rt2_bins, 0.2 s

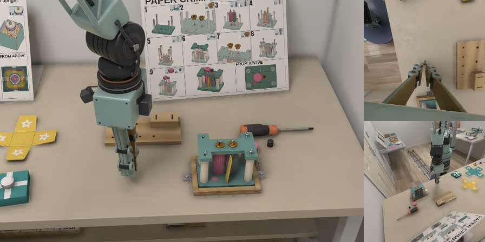R 515 -422 56, 0 0 -100, 97 -25 0, 9. Base. Camera -322 -510 869, 77 -3 -63, -5 -100 0

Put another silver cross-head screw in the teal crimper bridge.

0 128 128 133 128 128 128 254 128 128 128
